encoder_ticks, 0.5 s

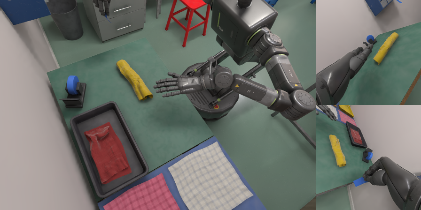R joints 121 37 -68 55 98 -79 -27, 701 -250 1019, 16 5 -99, 68 72 14, 0, tips 14 42 125, 24 45 124, 7 51 127, -10 43 56, -22 42 51. L joints 117 66 -92 118 65 -43 38, 585 193 884, 34 -18 -92, -82 43 -38, 37, tips 71 -96 74, 27 -144 97, 5 -153 102, -18 -145 97, -40 -123 86. Torso joints 111. Base. Camera 920 527 1644, -28 -37 -89, -87 50 7
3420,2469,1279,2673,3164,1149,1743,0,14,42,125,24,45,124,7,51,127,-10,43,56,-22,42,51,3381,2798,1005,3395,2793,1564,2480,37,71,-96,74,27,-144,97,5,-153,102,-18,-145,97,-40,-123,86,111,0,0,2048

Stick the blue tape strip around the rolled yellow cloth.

3419,2470,1279,2675,3164,1150,1743,0,16,58,120,22,41,122,6,41,122,-10,43,56,-21,41,51,3244,2656,1000,3341,2549,1660,2622,29,56,-103,75,27,-143,97,5,-153,103,-18,-145,97,-41,-125,83,112,0,0,2048
